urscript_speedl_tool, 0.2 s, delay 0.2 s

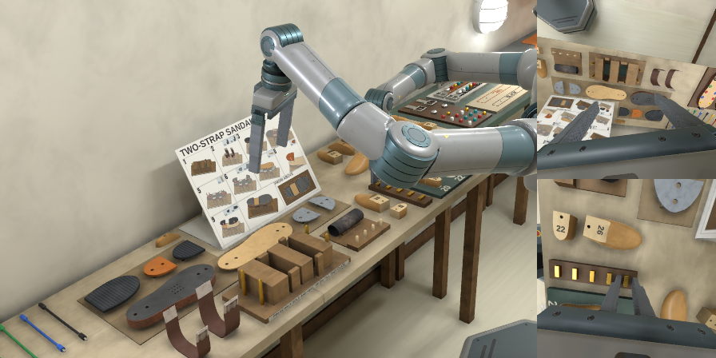R 263 984 1853, 0 100 0, -73 0 69, 24. L -50 636 1361, -18 98 9, -44 0 -90, 128. Base. Camera 1001, -4 46 89, 100 8 0

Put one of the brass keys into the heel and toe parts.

speedl(in_tool([0.000, 0.001, -0.007, 0.00, 0.00, 0.00]), a=5) # right
rq_move(254) # right
speedl(in_tool([0.000, 0.000, 0.000, 0.00, 0.00, 0.00]), a=5) # left
rq_move(0) # left
set_base([0.000, 0.000, 0.00])
